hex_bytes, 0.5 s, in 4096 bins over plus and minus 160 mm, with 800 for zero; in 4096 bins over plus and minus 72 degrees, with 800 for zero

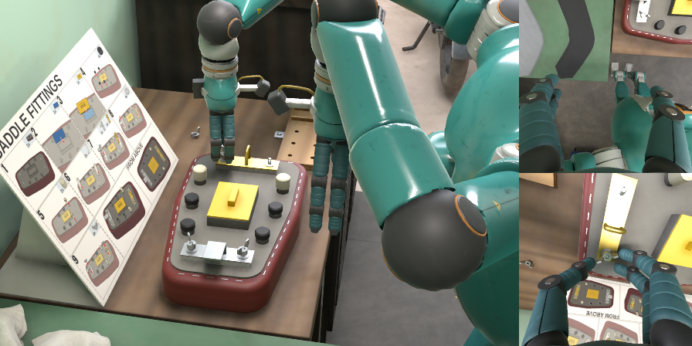R -58 811 1286, 0 100 -1, 10 -1 -100, 29, tips 0 -23 145, 12 27 147, -12 19 146. L 99 622 896, 0 100 0, 18 0 98, 126, tips 0 75 145, 12 -74 147, -12 -74 147. Base. Camera 912, 1 56 83, 100 -1 0

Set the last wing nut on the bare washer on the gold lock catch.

77E57E6C4805809545AB08007DF8008007EA80480082F806800800800800800800000800800800800800800800800800800800800
